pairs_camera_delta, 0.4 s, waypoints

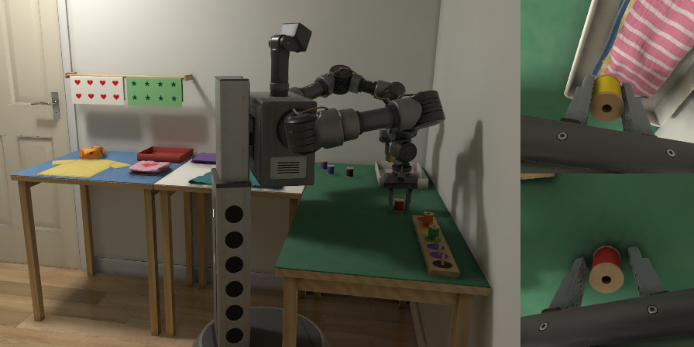R 504 120 1780, -1 97 25, -100 -2 4, 50. L 570 -67 2119, -1 97 25, 100 1 0, 31. Base. Camera 1332, 1 -97 -25

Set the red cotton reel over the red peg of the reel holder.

R: rotation rx=+0.3 ry=+0.7 rz=+0.0 grip=-28 | L: position x=+0 y=+0 z=+0 rotation rx=-0.1 ry=-0.1 rz=+0.4 grip=-8 | base forward=+0 left=+0 turn_left=+0.0
